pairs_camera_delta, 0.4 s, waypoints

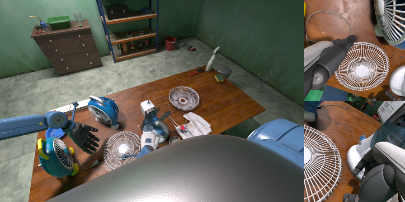R -36 315 833, 0 64 77, 6 -77 64, 35, tips 21 28 176, 21 105 178, 9 62 105, -14 57 93, -30 55 85. L -281 215 759, 90 31 30, 43 -56 -71, 42, tips 79 -148 106, 38 -204 138, 6 -218 145, -25 -206 138, -56 -174 121. Camera 915, 0 -64 -77

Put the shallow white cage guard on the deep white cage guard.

R: position x=-4 y=+14 z=+21 grip=+1 thumb thumb_x=+0 thumb_y=+0 thumb_z=+0 index index_x=-1 index_y=-1 index_z=+0 middle middle_x=+0 middle_y=+0 middle_z=+0 ring ring_x=+0 ring_y=+0 ring_z=+0 little little_x=+0 little_y=+0 little_z=+0 | L: position x=+1 y=+15 z=+21 rotation rx=+0.0 ry=-0.3 rz=-0.1 grip=-1 thumb thumb_x=-1 thumb_y=+0 thumb_z=+0 index index_x=+0 index_y=+0 index_z=+0 middle middle_x=+0 middle_y=+1 middle_z=+0 ring ring_x=+0 ring_y=+0 ring_z=+0 little little_x=+0 little_y=+0 little_z=+0
